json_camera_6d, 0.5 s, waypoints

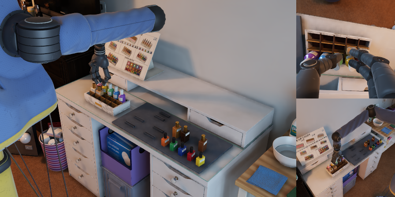R -273 -100 2075, -4 83 56, -78 -38 51, 16, tips 0 -20 176, 15 19 178, -15 19 178. Base. Camera 1136, -1 -86 -51
{"arm": {"position": [-0.273, -0.100, 2.075], "rotation": [-0.629, 0.412, -0.660, -0.777, -0.375, 0.506], "gripper": 0.016, "thumb": [0.000, -0.020, 0.176], "index": [0.015, 0.019, 0.178], "middle": [-0.015, 0.019, 0.178]}, "base": [0.000, 0.000, 0.000]}

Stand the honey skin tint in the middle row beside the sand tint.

{"arm": {"position": [-0.152, -0.070, 1.972], "rotation": [-0.266, 0.498, -0.825, -0.962, -0.183, 0.200], "gripper": 0.016, "thumb": [0.000, -0.021, 0.176], "index": [0.015, 0.019, 0.178], "middle": [-0.015, 0.018, 0.178]}, "base": [0.000, 0.000, 0.000]}
